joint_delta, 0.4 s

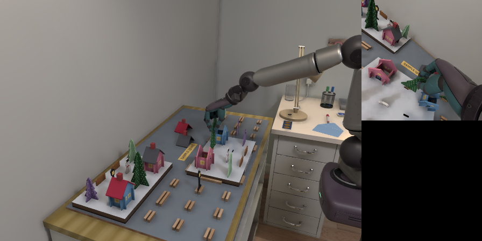R joints -23 13 -29 101 23 28 -22, 578 8 141, 6 2 -100, 100 4 6, 0, tips 15 39 124, 23 53 125, 6 52 125, -10 43 56, -22 42 51. Torso joints 541. Base. Camera 282 1044 631, 36 -85 -39, -92 -39 0

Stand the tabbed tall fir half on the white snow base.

R519510513510558492432500t501515494i499493497m499492496r500500500l501499501
